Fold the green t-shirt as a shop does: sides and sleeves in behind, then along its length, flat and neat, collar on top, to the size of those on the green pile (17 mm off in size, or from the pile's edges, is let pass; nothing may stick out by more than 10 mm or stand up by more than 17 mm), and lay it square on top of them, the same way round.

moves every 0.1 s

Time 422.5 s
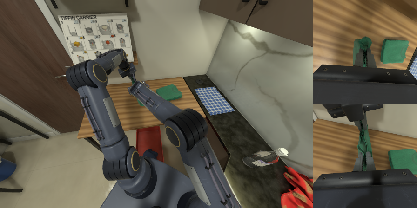C549 R468619393478558578591483538008e522566283 L457621419514593534589473537007e446550322 E529549

R511498504 L512498505
R512498505 L512498505
R512498505501500501500 L512498506
R514498506 L513499506
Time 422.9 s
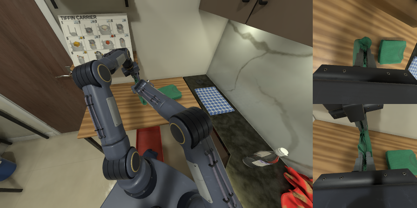C549 R473619396477557579591483538008e526565284 L462621422514593534589473537007e449552324 E529549

R515499506 L514499506501500501500
R515499506 L515498506
R515499506 L516498506
R515499506500500501500 L515498506
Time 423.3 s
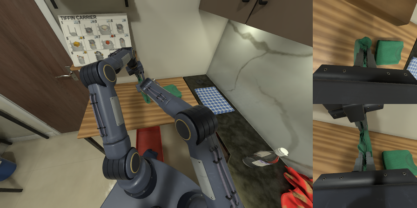C549 R479619399477557579591483538008e530565286 L468621425513593535589474537007e452553327 E529549

R516499506 L516499506
R517499506 L516499506
R517498506 L516499506501500501500
R516498506501500501500 L517498506
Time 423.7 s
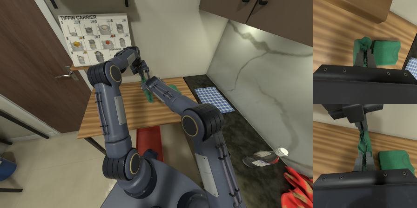C549 R486618403477557579591484538008e535566289 L475621429512593535589474537007e455555330 E529549

R517499506 L517498506
R517500505 L517499506501500500500
R517499505500500501500 L516500506
R516499505 L517500505
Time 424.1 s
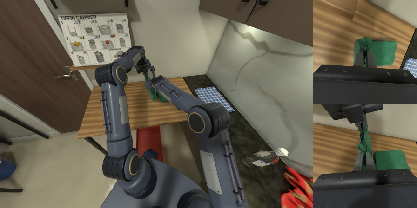C549 R493619406476556579591485538008e540566290 L482621432512593536589474537007e460558334 E529549

R517500505501500501500 L516499505501499500500
R515501504 L515500505
R515501504 L515500504501500500500
R515500504500500501500 L515501504
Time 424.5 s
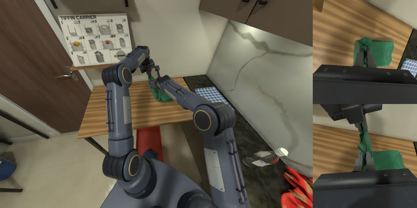C549 R500619408476556579591485538008e545567292 L489622435512592536589474537007e464560336 E529549

R514501504 L514500504
R513501503 L513501503
R511503503 L511503503
R511503503 L510503503
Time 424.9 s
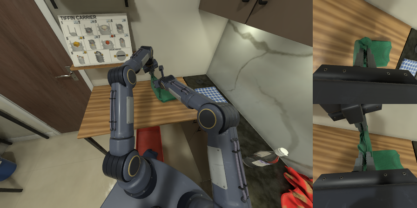C549 R505621411475556579591486538008e549568294 L494623437512592536589474537007e467563339 E529549

R510504502 L510504503
R509503501 L509503502
R508503501 L508503501
R505502500 L505501500
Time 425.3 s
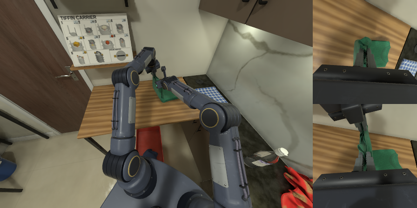C549 R509623412475556579591486538008e552570295 L498625438512592536589474537007e470566340 E529549

hold
hold
hold
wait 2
R501502499 L500503499
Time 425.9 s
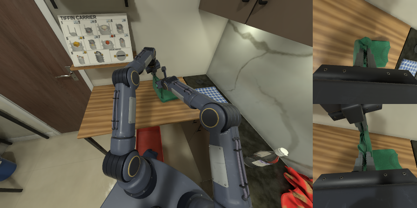C549 R509623412475556579591486538008e552570295 L498625438512592537589474537007e470566341 E529549

R501506499501500500500 L501507499
R502507499 L502508499
R503506499 L504506500
R508505501 L507504501501500500500
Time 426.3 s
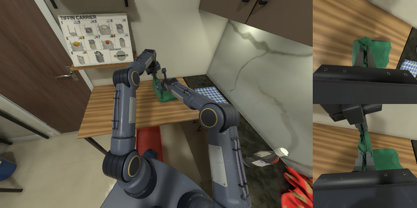C549 R509626412475555580591486538008e552571296 L499629439512592536589474537007e471567341 E529549

R511505503 L511504503501500499500
R513504504501500499500 L514504504501500498500
R514505504 L515504504501500498500
R515505504501500499500 L515504504502500498500
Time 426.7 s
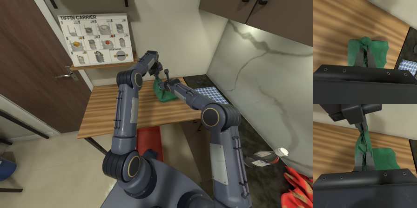C549 R515629415476555580591485538008e556573297 L504631441514592538588472537007e473570343 E529549

R514505503 L514506504502500497500
R514507503501500499500 L513506504502500497500
R513507504502499499500 L512507504502500498500
R513508504 L514508503502500498500
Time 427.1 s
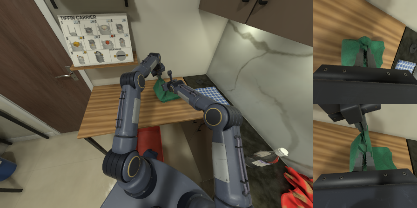C549 R520632417476554581591483538008e559576299 L510634443517590540587468536007e476573345 E529549

R513509503501500499500 L513508503502499497500
R512508503501500498500 L512508503502499497500
R512508503502500498500 L511508503502500497500
R512508503 L512508503502500497500
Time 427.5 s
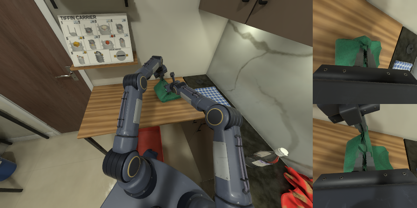C549 R526636419477553582590480538008e562580300 L515638445520588542586463536007e477576346 E529549

R512509503501500499500 L511508503502500498500
R511507503501500498500 L510507503501500498500
R510507502 L509507502501500497500
R509507501500500499500 L508507502501500497500
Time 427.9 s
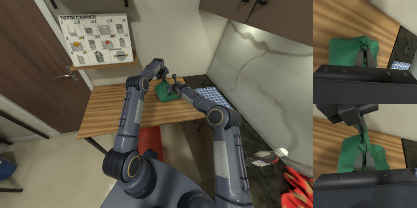C549 R530640421478553582590478538008e564583301 L519642447523587544584459535007e479580348 E529549

R508507501501500499500 L508505501501500498500
R507505501501500499500 L507505501501500498500
R506504501 L506504501501500498500
R504502500500500499500 L503502500501500499500
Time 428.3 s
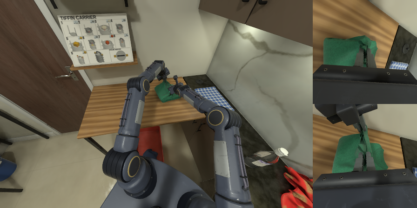C549 R533643422479552583590477538008e566586302 L522645449526586544583457535007e480583349 E529549

hold
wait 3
R500499498
hold
R499499497
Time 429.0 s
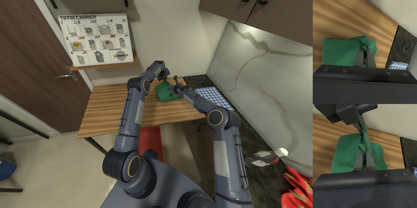C549 R534643423479553582589476538008e566586302 L522645449526585545583456535007e480583349 E529549

hold
hold
R501499498
hold
R502500499 L502500498
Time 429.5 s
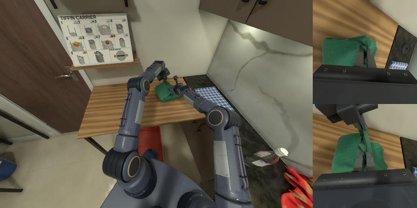C549 R534643422479553582589476538008e566586302 L522645449526585545583456535007e480583349 E529549

R504502500500501499500 L504502499501500498500
R506505501 L506504500501500497500
R506505501501500499500 L506506501501500497500
R508506501502500498500 L508506501501500497500
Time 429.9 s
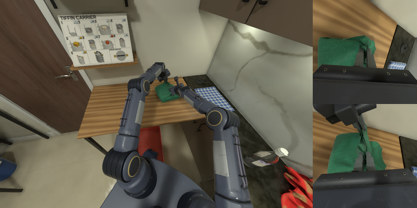C549 R536646423481553583589474537008e566588303 L525648450529584546581453534007e480584350 E529549

R508507501501500497500 L508506501502500496500
R509508502501500497500 L509507502502500496500
R510508502502500498500 L509508502502500496500
R510508502502500498500 L509508502502500495500
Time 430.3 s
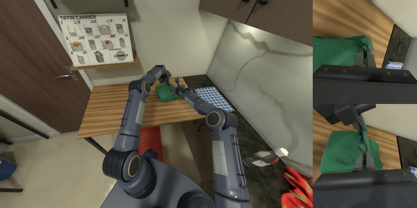C549 R540650425483552584588470537008e567591304 L529652451534581548578447533006e480588351 E529549

R510508502501500496500 L509507502503500495500
R509509502502500496500 L509508502503500495500
R510509502502500496500 L510508502502500495500
R510509502502500495500 L510509502502500494500
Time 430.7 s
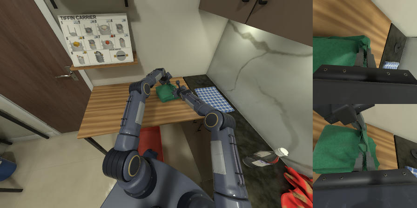C549 R544654427486551585586464536008e567595305 L533656453540577550574440531006e480591352 E529549

R509508502502500495500 L510508502503500494500
R508507502502500496500 L509507503503500495500
R509508502502501496500 L509507502503500495500
R510507501502501496500 L508506502502500495500
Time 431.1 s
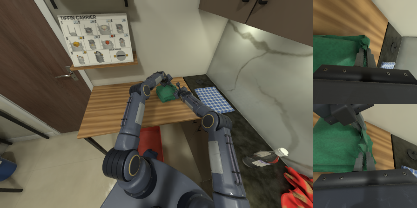C549 R548658429489549586584457535008e566598306 L537660454546571553569434529006e480596353 E529549

R508505501502500496500 L507505501502500496500
R507505501501500497500 L507504501502500496500
R507505501501500498500 L506504501502500496500
R506502500 L504502500
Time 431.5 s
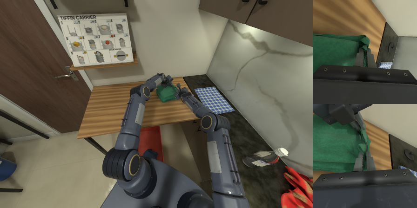C549 R551661430491548587582454534008e566602306 L539662456550567555565429527006e479600354 E529549

R502501498501500499500
L502499498
hold
R501499498
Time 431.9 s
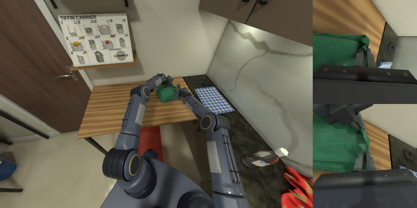C549 R551661430491548587581453534008e566602306 L540662456550567555565429527006e480600354 E529549

hold
hold
R499499497499500501500 L499498498
R498499497 L498498498
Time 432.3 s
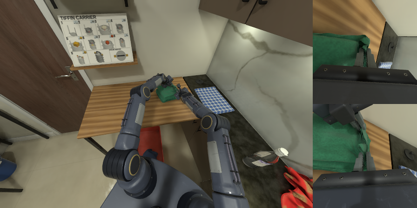C549 R551661430491548587582454534008e566602306 L539662456550567555565429527006e480600354 E529549

R497499497 L497498497
R495499496 L497499496499500500500
R495499496500500501500 L496499497499500501500
R496499496 L495499497
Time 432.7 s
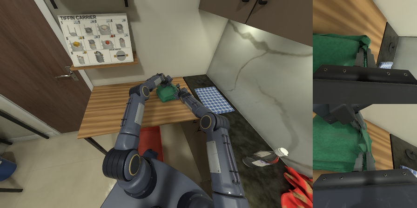C549 R549661429490549587582455534008e565601306 L538662455549568554566430528006e478599354 E529549

R496499496500500501500 L496499496500500501500
R495498496499500501500 L496499496500500501500
R496499496 L496499497499500502500
R496499497500500501500 L496499497
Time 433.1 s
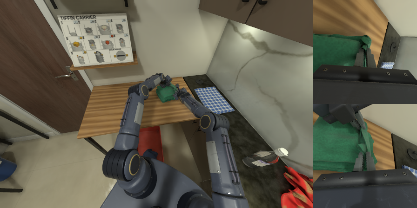C549 R547661428490549586583456535008e564600306 L536662454548570553567432529006e477597354 E529549

R496499497 L497499497499500501500
L497499497500500501500
R499499497 L499499498500500501500
hold
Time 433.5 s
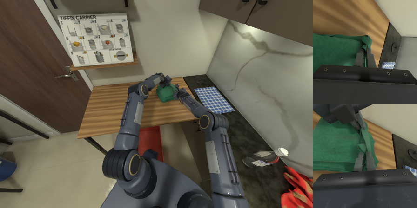C549 R547661428490549587583456535008e563599306 L535662454547571553568433529006e477596354 E529549

L500499498
hold
hold
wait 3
R498494497499500502500 L499495498500500502500
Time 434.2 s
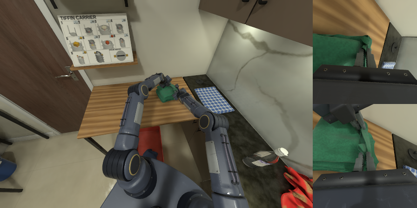C549 R547661428490549586583456535008e563599306 L535662454547571553568433529006e477596354 E529549

R497489497499500503500 L498490497499500504500
R497487496499500503500 L497487497499500505500
R496487495498500504500 L496487497498500505500
R495485496498500504500 L495485496498500505500
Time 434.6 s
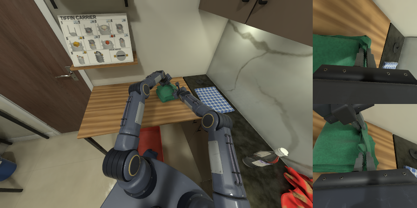C549 R545656427487551585585461536008e566596305 L533658453542575551573438530006e479593353 E529549

R493484496499500504500 L495484495498500505500
R491483494499500505500 L493484495498500506500
R490483494498500505500 L491484495498500506500
R490484494498500505500 L490483494498500506500
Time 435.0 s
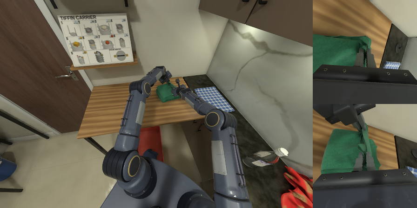C549 R541650426484552584587468536008e567592304 L530651452536580549577445532006e481589351 E529549

R489482493498500504500 L489484493497500506500
R487482492498500504500 L489484493497500506500
R486483492499500504500 L487483493498500506500
R487484492499500504500 L486483492498500506500
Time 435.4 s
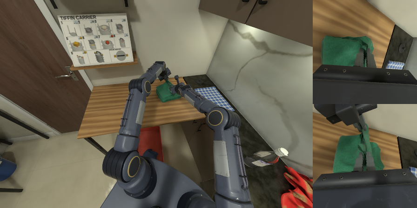C549 R536643423481553583589474537008e566586302 L525645450529584546582454534006e481584349 E529549

R486482492499499504500 L486483491497500506500
R485483492499499503500 L486483492498500506500
R485484492499500503500 L485484492498500506500
R484485491499500503500 L484485491498500505500
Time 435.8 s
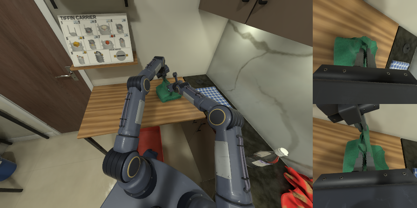C549 R529636421478553582590480538008e565581301 L519638447521588543585462535006e480579348 E529549

R484484492499500503500 L484485491498500505500
R484485491499500502500 L484485491498500504500
R484486491499500502500 L485486491498500504500
R484485492499500502500 L484486492498500504500
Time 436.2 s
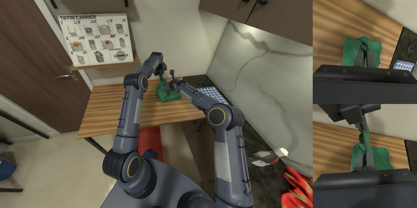C549 R522630418476554581591484538008e561576298 L511632444516590540588469536006e478574345 E529549

R485487492498500501500 L485488491498500503500
R485488492498500501500 L484488492498500503500
R485488492 L485489492498501502500
R486491492 L486490492
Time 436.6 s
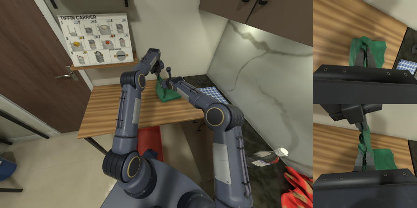C549 R516625415475555579591486539008e557573297 L505627441512592537589473537006e476571344 E529549

R486493492 L486493492499500501500
R487494493 L487494492
R488494493 L488495493
R489495493 L489496494
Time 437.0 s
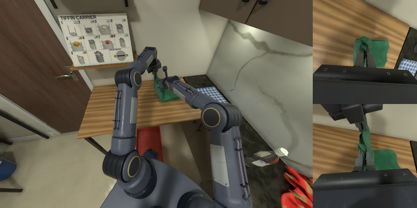C549 R510623413475555579591486539007e553570295 L499625439512592536589474537006e472567341 E529549

R490496494 L490497494
R495498496
L499498497
hold
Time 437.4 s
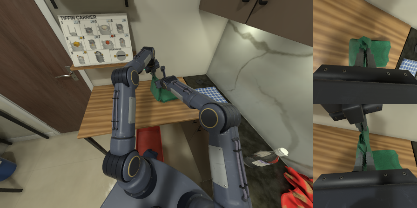C549 R507622411475555579591486539008e551569294 L496624438512592536589474537006e470565340 E529549

hold
hold
hold
hold
